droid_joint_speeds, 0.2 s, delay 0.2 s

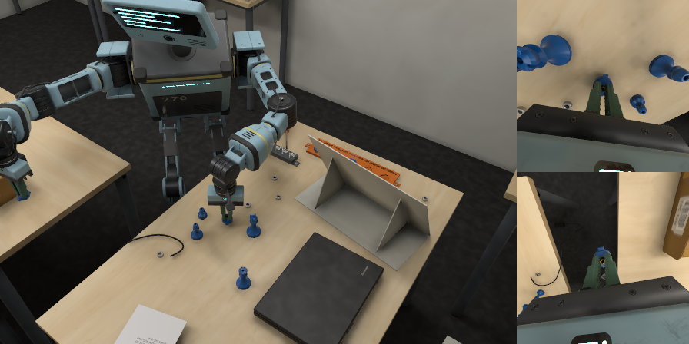R joints 135 45 -76 49 -100 111 39, 623 -485 966, 0 -1 -100, -59 -81 1, 9. L joints 125 15 -96 65 -87 84 41, 633 96 776, 0 0 -100, -16 -99 0, 9. Torso joints 284. Base. Camera 1610 47 1898, -72 11 -69, 15 99 0

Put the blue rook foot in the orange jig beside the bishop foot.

[0.00, 0.00, 0.00, 0.00, 0.00, 0.00, 0.00, 1.00, 0.27, -0.02, 0.14, -0.06, 0.15, 0.30, -0.03, 1.00, 0.000, 0.000, 0.000, 0.00]
